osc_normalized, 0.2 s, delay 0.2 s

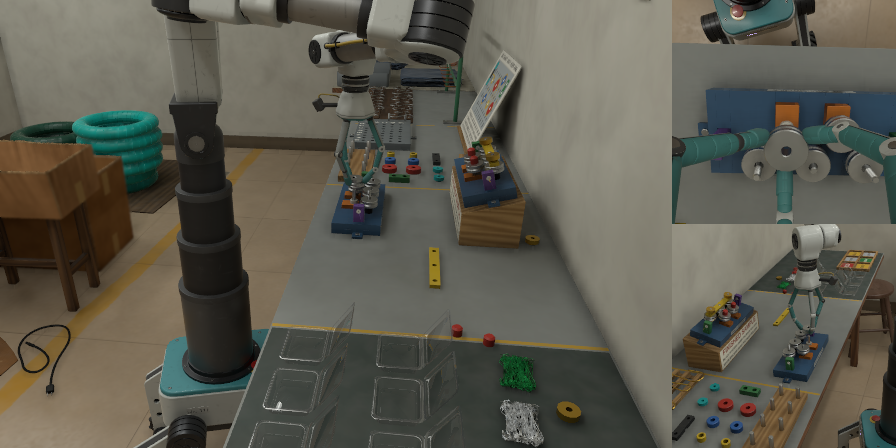R 342 18 99, 0 0 -100, 71 71 0, 33, tips 0 -21 199, 21 13 199, -20 12 199. Base. Camera 102 -1157 544, 15 89 -42, 99 -16 0

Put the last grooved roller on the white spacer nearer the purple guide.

[0.000, 0.000, 0.000, 0.000, 0.000, 0.000, 0.80, 0.000, 0.000, 0.000, 0.000, 0.000, 0.000, 0.000, 0.000, 0.000, 0.000, 0.000, 0.000]
